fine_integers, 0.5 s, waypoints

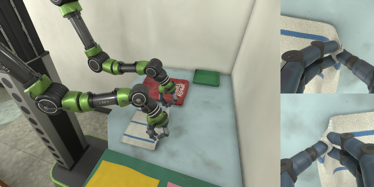R 641 -45 87, 0 1 -100, -100 -1 0, 0, tips 0 -8 144, 12 8 146, -12 6 147. L 622 188 84, 0 0 -100, 99 11 0, 0, tips 0 19 142, 12 6 142, -12 6 143. Base. Camera 768 -481 676, -33 73 -60, 93 37 -6
64117,-4493,8713,-22317,22018,29,0,0,-759,14402,1152,784,14640,-1151,611,14671,62170,18798,8362,-20908,-23440,81,0,0,1921,14219,1152,611,14246,-1151,618,14275,0,0,0

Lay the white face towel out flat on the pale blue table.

57055,-4787,10146,-22340,22035,52,0,0,2317,12278,1151,-2011,13041,-1152,-2192,13057,55141,18480,9759,-20891,-23414,114,0,0,-673,12922,1151,2317,13111,-1151,2387,13091,-2,13,-2
